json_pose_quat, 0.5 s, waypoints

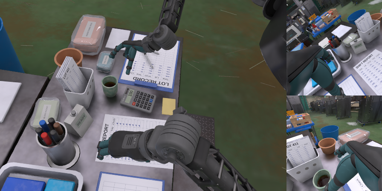R 536 -290 159, 56 29 -77, 43 -90 -3, 96, tips 15 -12 123, 23 106 124, 6 106 125, -10 40 66. L 578 143 267, 1 -4 -100, -91 42 -3, 96, tips 15 12 123, 21 -106 124, 4 -106 125, -13 -107 122. Base. Camera 613 372 846, -16 -57 -81, -98 20 6
{"right": {"position": [0.536, -0.290, 0.159], "rotation": [0.088, -0.919, -0.204, -0.325], "gripper": 0.096, "thumb": [0.015, -0.012, 0.123], "index": [0.023, 0.106, 0.124], "middle": [0.006, 0.106, 0.125], "ring": [-0.010, 0.040, 0.066]}, "left": {"position": [0.578, 0.143, 0.267], "rotation": [0.005, 0.537, -0.844, 0.020], "gripper": 0.096, "thumb": [0.015, 0.012, 0.123], "index": [0.021, -0.106, 0.124], "middle": [0.004, -0.106, 0.125], "ring": [-0.013, -0.107, 0.122]}, "base": [0.000, 0.000, 0.000]}

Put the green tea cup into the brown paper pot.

{"right": {"position": [0.537, -0.288, 0.132], "rotation": [0.101, -0.895, -0.240, -0.362], "middle": [0.005, 0.106, 0.125]}}
